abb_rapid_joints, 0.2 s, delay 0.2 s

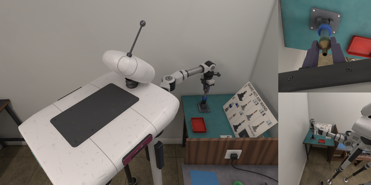R joints -26 93 92 49 87 91 1, 923 11 197, 0 0 -100, -42 -91 0, 25. Torso joints 681. Base. Camera -225 -500 1154, 51 60 -62, 70 -71 -11
MoveAbsJ [-25.5,92.8,92.0,49.3,86.6,90.5,1.1], vmax, fine, tool0;
g_MoveTo 25.2;
Set_torso [681.3];
Set_base [0.0,0.0,0.0];

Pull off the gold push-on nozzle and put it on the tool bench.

MoveAbsJ [-25.8,94.0,91.5,49.7,85.9,91.6,0.9], vmax, fine, tool0;
g_MoveTo 0.0;
Set_base [-0.1,0.0,0.0];
